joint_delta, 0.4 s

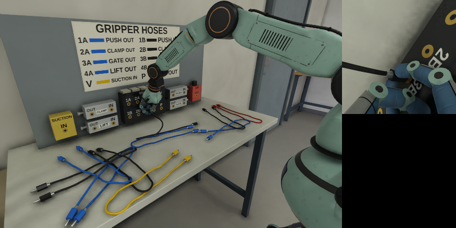R joints -10 55 65 -11 30 18, 714 117 64, 40 0 -92, 92 0 40, 19, tips 0 28 103, 11 -4 141, -13 -4 141. Torso joints 281. Base. Camera -55 592 413, 72 -59 -37, -64 -77 -1

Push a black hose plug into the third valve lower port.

R500493515495488506485t500500500i479503489m521503490 B500500500
